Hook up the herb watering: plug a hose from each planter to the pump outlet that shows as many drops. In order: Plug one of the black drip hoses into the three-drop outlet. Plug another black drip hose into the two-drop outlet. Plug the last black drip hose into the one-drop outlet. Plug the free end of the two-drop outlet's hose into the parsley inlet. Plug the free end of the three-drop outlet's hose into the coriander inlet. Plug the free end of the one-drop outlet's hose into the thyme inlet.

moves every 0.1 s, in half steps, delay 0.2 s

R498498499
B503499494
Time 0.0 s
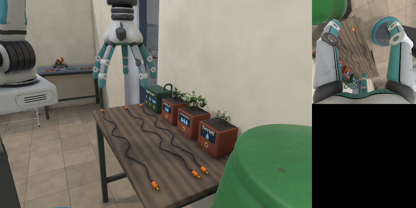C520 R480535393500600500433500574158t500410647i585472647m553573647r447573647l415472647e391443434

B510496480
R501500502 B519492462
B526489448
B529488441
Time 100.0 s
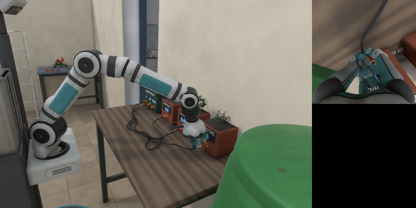C520 R551626450522597513582475551024t500532589i510498647m492486607r504489624l490496647e440534444

R502498500500466500500
R500496500500478500500
hold
hold
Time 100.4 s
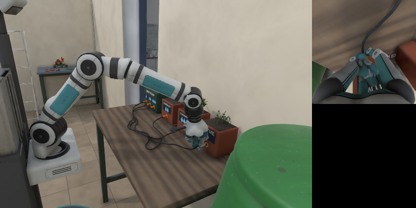C520 R551625450517597517569475568024t500532590i510499647m492486607r504489624l490495647e442536443

hold
hold
hold
R502498502498494500500
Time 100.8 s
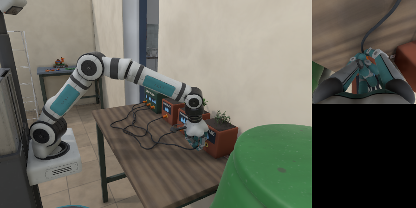C520 R551625450517597517569476568023t500532589i510499647m492486607r504489624l490495647e443536443

R506498504498490500500
R508498506
R510496504
R510496504
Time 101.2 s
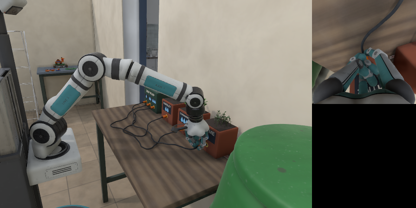C520 R552626451516597517566476571024t500532590i510499647m492486607r504489624l490495647e444537444

R510498504502504498500
R508496504504512496500
R508494504504520494500
R508496504504524492500
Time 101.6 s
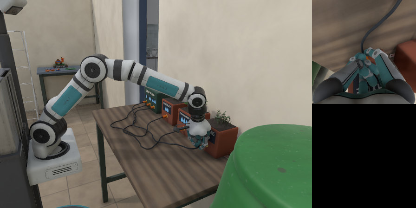C520 R555625452518597518569475568023t500532589i511497648m492486607r504489624l490494647e445538444

R508498506506524492500
R510496506508522490500
R510494506508520488500
R512494506506520486500
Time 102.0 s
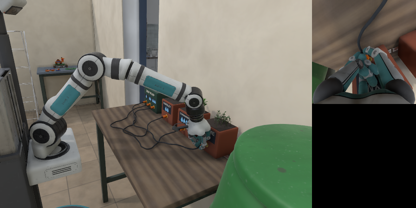C520 R556625453526595518578469554024t500532590i511493648m492486607r504489624l491491648e443536444

R512496506508518484500
R516492508513512476500
R522490511515504470500i490509494
R526488513517502468500i491513494l507511495
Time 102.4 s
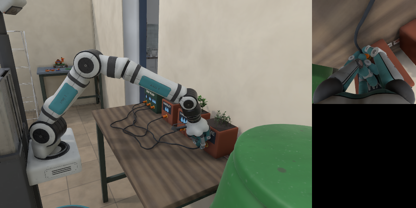C520 R558625454538590520580457543023t500532589i511488648m492486607r504489624l491488648e439533444

R528490513515502470500i490513494l507513495
R526492511509500478500
R522492509504500488500
hold
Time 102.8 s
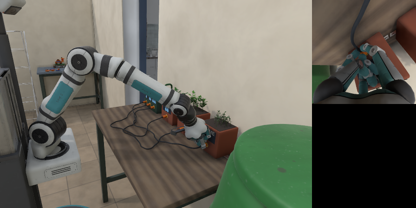C520 R560623455552581528571441538024t500532589i511481648m492486607r504489624l490481648e435531443

R520496509
R516496508
R504502502
R490508494
R482510490
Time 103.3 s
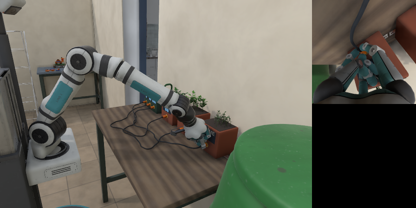C520 R560623455553580528571440538024t500532589i511481648m492486607r504489624l490481648e434530443

R480506489
R486502492i490504494l509503495
R492498496i491499495l508498496
Ri491498496l507497497
